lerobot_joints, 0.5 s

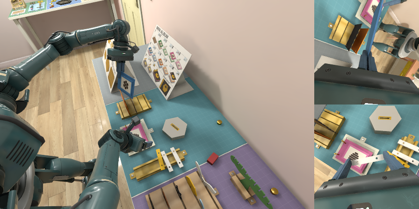R joints 111 32 -126 118 -121 39 65, 470 -53 80, 45 35 -82, 62 -78 1, 94. L joints 96 41 -84 69 -62 108 -37, 495 230 211, -33 -31 -89, -88 -24 41, 2. Torso joints 356. Base. Camera 434 -433 711, 22 62 -75, 91 -40 -7
{"right_j1.pos": 110.6, "right_j2.pos": 32.0, "right_j3.pos": -125.8, "right_j4.pos": 118.1, "right_j5.pos": -121.5, "right_j6.pos": 39.3, "right_j7.pos": 65.1, "right_grip.pos": 85, "left_j1.pos": 96.2, "left_j2.pos": 41.0, "left_j3.pos": -84.5, "left_j4.pos": 68.8, "left_j5.pos": -62.0, "left_j6.pos": 107.9, "left_j7.pos": -36.9, "left_grip.pos": 2, "t1.pos": 356.5, "forward.pos": 0.0, "left.pos": 0.0, "turn_left.pos": 0.0}

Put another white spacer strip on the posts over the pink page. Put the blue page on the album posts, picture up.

{"right_j1.pos": 110.0, "right_j2.pos": 27.5, "right_j3.pos": -125.4, "right_j4.pos": 109.9, "right_j5.pos": -98.2, "right_j6.pos": 27.6, "right_j7.pos": 27.7, "right_grip.pos": 83, "left_j1.pos": 91.4, "left_j2.pos": 46.6, "left_j3.pos": -83.0, "left_j4.pos": 74.2, "left_j5.pos": -46.4, "left_j6.pos": 108.1, "left_j7.pos": -19.9, "left_grip.pos": 0, "t1.pos": 356.7, "forward.pos": -0.1, "left.pos": 0.0, "turn_left.pos": 0.0}
